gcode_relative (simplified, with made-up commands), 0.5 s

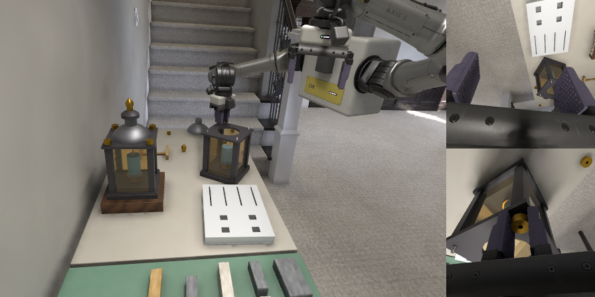R 459 -138 203, 0 0 -100, -94 -34 0, 20. L 498 383 483, 0 0 -100, 77 -64 0, 94. Base. Camera 950 861 603, -41 -80 -43, -90 42 7

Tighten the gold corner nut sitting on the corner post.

T1 G91 G1 X0.7 Y0.6 Z-0.1 A0.0 B0.0 C-11.5 S34.8
